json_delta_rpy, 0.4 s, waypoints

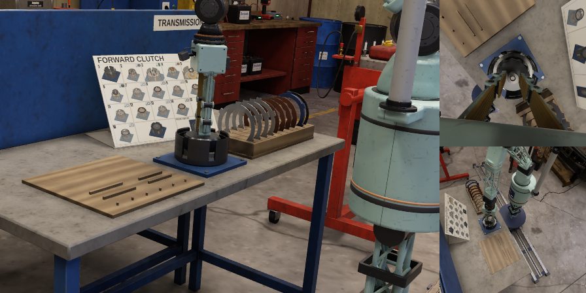R 529 253 104, 0 0 -100, 75 -66 0, 40. Camera -522 1673 535, 55 -79 -27, -81 -59 8

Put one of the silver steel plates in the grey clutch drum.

{"arm": {"position": {"x": 0.8, "y": -29.8, "z": 43.1}, "rotation": {"roll": 0.1, "pitch": -0.1, "yaw": 6.3}, "grip": 0.54}}
